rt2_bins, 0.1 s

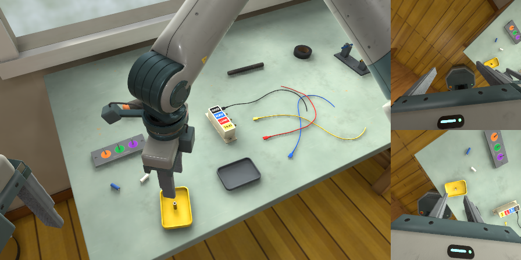R 506 -252 133, 0 0 -100, 0 -100 0, 50. L 620 -5 281, 0 0 -100, 0 -100 0, 128. Camera 392 57 668, 13 -64 -76, -98 -19 -1

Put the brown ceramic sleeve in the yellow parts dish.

1 128 128 128 128 128 128 155 128 128 128 128 128 128 0
